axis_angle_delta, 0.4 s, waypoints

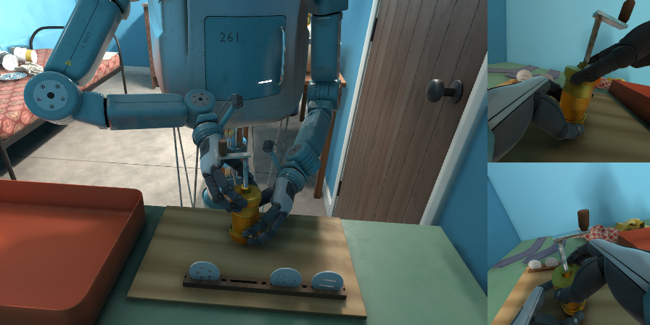R 396 -93 113, 56 56 -62, 72 -69 2, 55, tips 12 12 124, 22 81 126, 4 84 126. L 394 -92 29, 2 -85 -53, -97 11 -20, 54, tips 15 -15 124, 22 -82 125, 5 -86 126. Base. Camera 881 -296 490, -80 32 -51, 35 93 3

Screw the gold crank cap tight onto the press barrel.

right position: 0.0 -0.1 -0.3; rotation: -0.05 -0.01 -1.00 6.5; gripper: 4.0; thumb: 0.8 2.7 -0.5; index: -0.2 -1.6 -0.2; middle: -0.1 -1.2 -0.3
left position: 0.1 0.1 -0.1; rotation: -0.08 -0.27 0.96 0.8; gripper: 3.9; thumb: 0.3 -3.1 -0.7; index: -0.2 2.2 -0.4; middle: 0.0 1.4 -0.3
base: 0.0 0.0 0.0
